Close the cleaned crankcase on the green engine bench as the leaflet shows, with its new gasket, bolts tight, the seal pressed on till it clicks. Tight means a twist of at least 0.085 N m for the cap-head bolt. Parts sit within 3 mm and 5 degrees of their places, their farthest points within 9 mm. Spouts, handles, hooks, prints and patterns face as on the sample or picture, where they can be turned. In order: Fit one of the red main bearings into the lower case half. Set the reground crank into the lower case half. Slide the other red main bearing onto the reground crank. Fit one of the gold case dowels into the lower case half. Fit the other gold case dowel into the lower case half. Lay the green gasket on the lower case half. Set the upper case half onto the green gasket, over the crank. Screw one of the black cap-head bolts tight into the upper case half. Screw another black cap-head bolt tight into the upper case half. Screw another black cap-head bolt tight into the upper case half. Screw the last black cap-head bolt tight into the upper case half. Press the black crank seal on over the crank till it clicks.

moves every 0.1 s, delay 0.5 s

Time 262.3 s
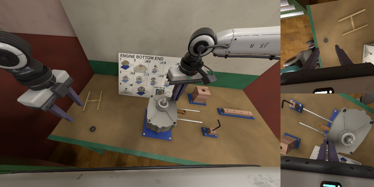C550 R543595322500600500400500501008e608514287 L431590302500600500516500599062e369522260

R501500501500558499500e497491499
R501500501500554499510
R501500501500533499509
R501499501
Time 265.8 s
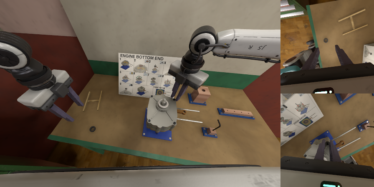C550 R544594324500600500572500431017e609519288 L431590302500600500516500599062e369522260

R500500500501504500500
R501500500501525500500e501495498
R503500499500547500500
R503500498500556500500
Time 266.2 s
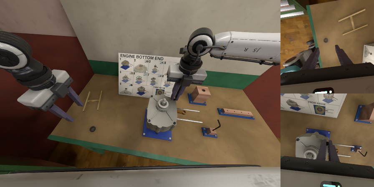C550 R543595324500600499599500484009e609522288 L431590302500600500516500599062e369522259

R502500498500558500500e501495498
R502500497500559499500
R501500497500558499500
R500500497500558500500
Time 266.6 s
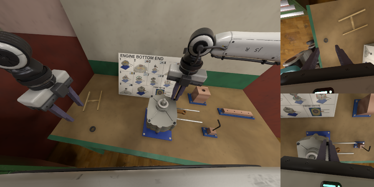C550 R544595324500600500591500458009e609521288 L431590302500600500516500599062e369522260

R500500497500554500510e501496498
R500500499500534500508
R500500500
hold
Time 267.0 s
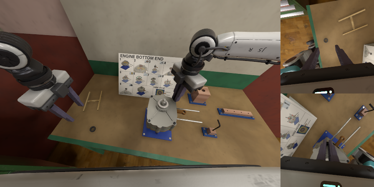C550 R545595322500600500525500403009e610519287 L431591302500600500516500599062e369522260

R500500500500496500500
R500500501500475500500
R500500503500453500500e498502502
R500500504500443500500
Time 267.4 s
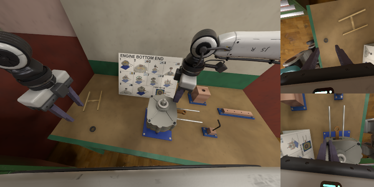C550 R545595321500600500463500407018e610518287 L431591302500600500516500599062e369522260

R499500503500442500500
R498500502500442500500e499504502
R497500503500441500500
R497500502499441500500e497502503
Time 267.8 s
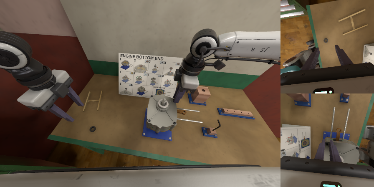C550 R545595322500600500488500401017e610519287 L431590302500600500516500599062e369522260

R498500501499446500500
R499500501500467500500
R499500500500489500500
R500500500
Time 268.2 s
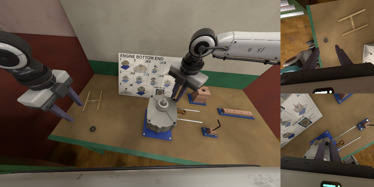C550 R544595323500600500570500429017e610520287 L431590302500600500516500599062e369522260

hold
R500500500500500500484
hold
hold
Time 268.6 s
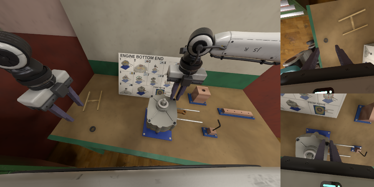C550 R543595324500600500599500484017e609521289 L431590302500600500516500599062e369522260

hold
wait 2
R500500500500504500500
R501500500500525500500
R502500499500547500500e501495498
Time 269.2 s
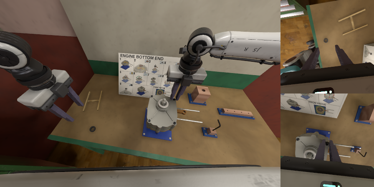C550 R543595324500600500599500484015e609521289 L431590302500600500516500599062e369522260

R503500498501557500500
R502500497501558500500
R501500497500558500500
R501500497499559500500e499494499
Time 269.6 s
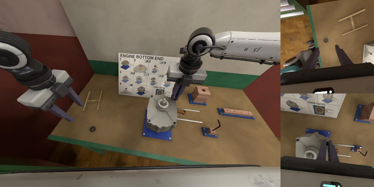C550 R543595324500600500597500477008e609521289 L431590302500600500516500599062e369522260

R500500497500560500500
R499500497500556499500
R500500499500535500500
hold
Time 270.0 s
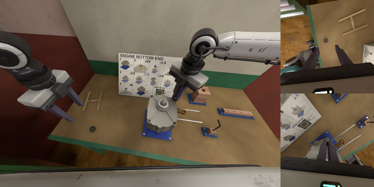C550 R544595323500600501547500412008e610520287 L431590302500600500516500599062e369522260

hold
hold
R501500500500501499510
R501500500500501499508
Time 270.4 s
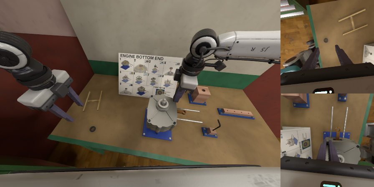C550 R544595321500600500467500406009e610518287 L431590302500600500516500599062e369522260

hold
R500500500
hold
hold
hold
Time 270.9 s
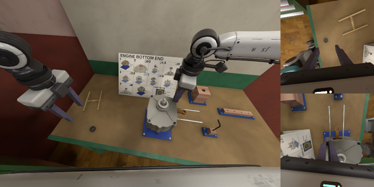C550 R544595321500600500463500407011e610518287 L431590302500600500516500599062e369522260

hold
R500500501500478501500
R500500503499456501500e501502500
R500500503499450500500
R499500503500449500500
R499500503500449500500
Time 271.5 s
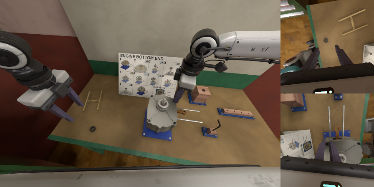C550 R544595321500600500462500407017e610518287 L431590302500600500516500599062e369522260

R499500503500449500500e498501502
R498500502500449500500
R498500501500453500484
R499501501500471500500
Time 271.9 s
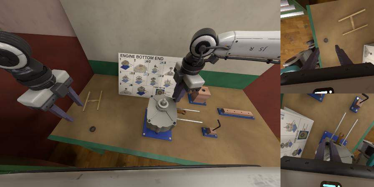C550 R544595322500600500523500403017e610519287 L431590302500600500516500599062e369522259

R499500501500490500500
hold
hold
hold
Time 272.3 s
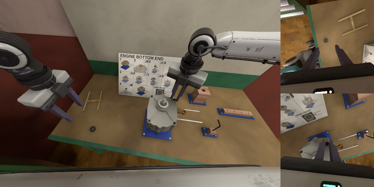C550 R544595324500600500585500447017e609520288 L431591302500600500516500599062e369522260

R500500500500504501500
R501500499500522501500
R502500498500542500500e501496498
R502500498500551499500
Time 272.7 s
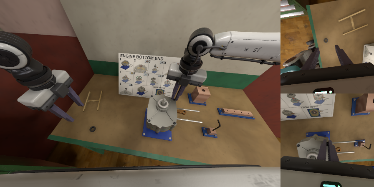C550 R544595324501600500593499463008e609521288 L431591302500600500516500599062e369522260

R502500498500552499500
R501500497500552500500e501495498
R500500497500551500500
R500500498500551499500
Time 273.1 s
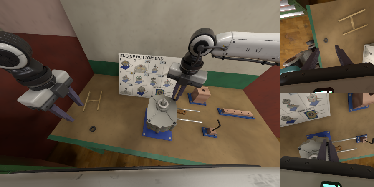C550 R544595323500600500582500443009e609521288 L431591302500600500516500599062e369522260

R500500498500548499500
R500500499500531500500
hold
hold
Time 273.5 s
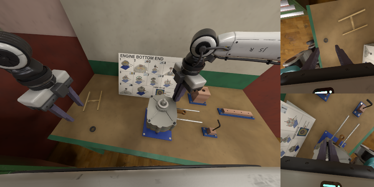C550 R545595322500600500517500402008e610520287 L431591302500600500516500599062e369522260

R500500501500501500500
hold
R500500501500501500510
R500500501500500500508
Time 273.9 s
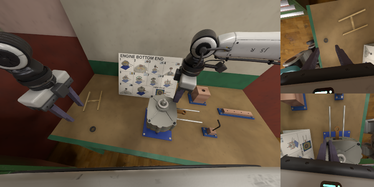C550 R544595321500600500463500407009e610519287 L431591302500600500516500599062e369522260

hold
hold
hold
hold
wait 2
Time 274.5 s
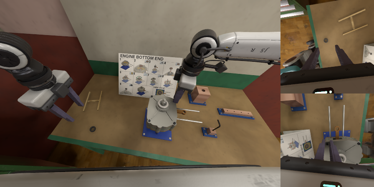C550 R544595322500600500463500407019e610519287 L431591302500600500516500599062e369522260

R501492500 L500507499
R503484501 L501516497500500500492
R513480504e507490491 L501528495e500506500
R525480508 L501539495e500508502
R539486513 L501547496
R548494516 L501551497
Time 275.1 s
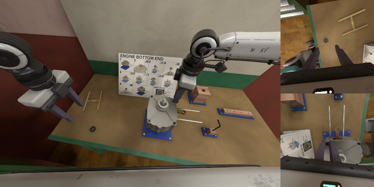C550 R545595321500600500463500407017e610519287 L431591302500600500516500599062e369522260

R552502517 L501547498
R552507517 L501540498
R552509518e513506484 L500530499
R551511517 L500519500501500500500
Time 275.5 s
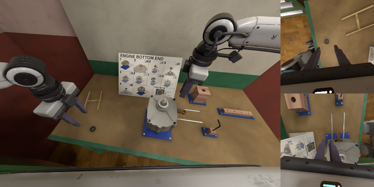C550 R553586324500600500463500407017e613515283 L431605300500600499516501599054e369524260

R546511515 L500509500
R540511513
R529508510
R518505506
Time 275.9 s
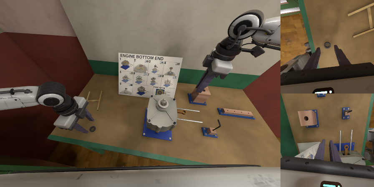C550 R576587331499600500463500407017e622520274 L431625299500600499516501599054e370531264

R509502503
hold
hold
hold
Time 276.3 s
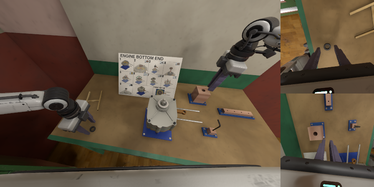C550 R595592337500600500463499407017e625523269 L431629299500600500516500599054e370533265

hold
L500505500
L500511500
L500513500
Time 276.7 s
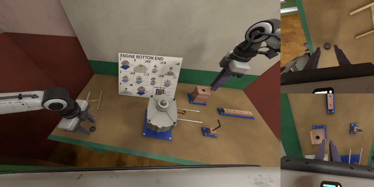C550 R599593339500600500463500407017e626524269 L431629299500600500516500599054e370533265

L500512500
L500508500
L500505500
hold
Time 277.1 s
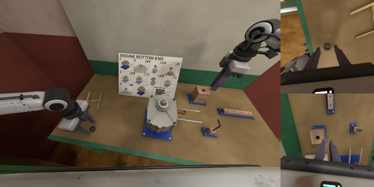C550 R599593339500600500463500407017e626524269 L431630299500600500516500599054e370533265

hold
L500500500500500500460
L500500500500500500460
L500500500500500500460
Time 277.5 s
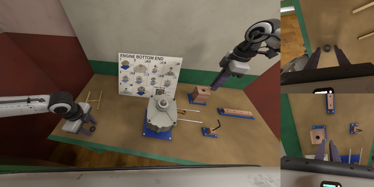C550 R599593338500600500463500407017e626524269 L431635299500600500516500599054e371535267

hold
L500500500500500500460
L500500500500500500469
hold
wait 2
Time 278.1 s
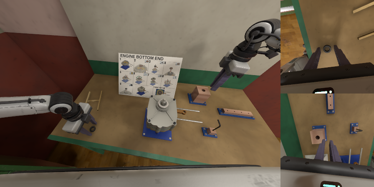C550 R599593339500600500463500407017e626524269 L431635299500600500516500599041e371536267

hold
L501491500e500494501
L504480500e500489499
L514467502
L525457504
L535455505
L542456506
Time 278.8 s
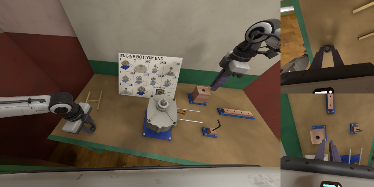C550 R599593338500600500463500407017e626524269 L431635299500600500516500599030e371536267

L546458507e530477534
L548461507e537475534
L549464508e539476531
L550466508e543478528
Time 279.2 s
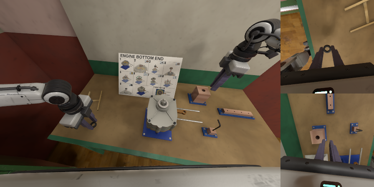C550 R599593339500600500463500407017e626524269 L439618301500600501516499599030e373530269

L552467508
L553468508
L554470508
L554472508e551484513
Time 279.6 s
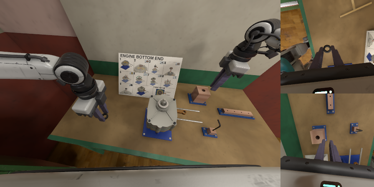C550 R599593339500600500463500407017e626524269 L460600303499600500516500599030e386520284

L555474509e553485509
L557475509e554488506
L557480509e555492503
L555486509e554497500
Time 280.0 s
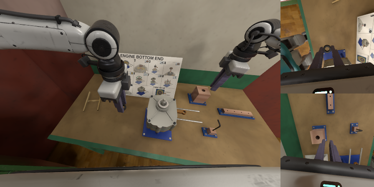C550 R599593339500600500463500407017e626524269 L483585307499600500516500599030e407511295

L544497507e543503499
L531509505e529506499
L515517504
L504518502
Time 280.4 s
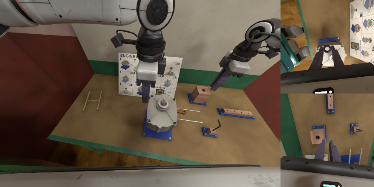C550 R599593339500600500463500407017e626524269 L509574310499600499516501599030e431504300

L500511500
hold
hold
hold
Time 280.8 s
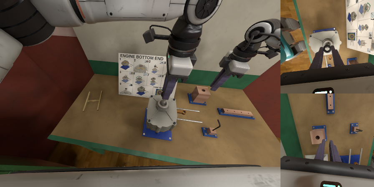C550 R599593339500600500463500407017e626524269 L525573312499600500516500599030e451505299

L499506501
L499511501
L499515500
L500517500
L500516500
